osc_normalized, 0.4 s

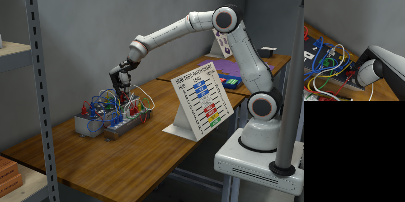R 748 10 994, -3 -9 -100, 99 -15 -2, 0, tips 21 47 177, 24 75 178, 9 62 104, -14 57 92, -30 56 83. Base. Camera -199 1270 1560, 49 -80 -36, -85 -52 1

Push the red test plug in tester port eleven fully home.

[-0.004, -0.005, -0.012, 0.041, -0.013, 0.000, 0.99, 0.015, 0.132, -0.056, 0.024, -0.130, -0.067, 0.000, 0.000, -0.029, 0.001, 0.002, -0.030, 0.002, 0.007, -0.019, 0.000, 0.000, 0.000]
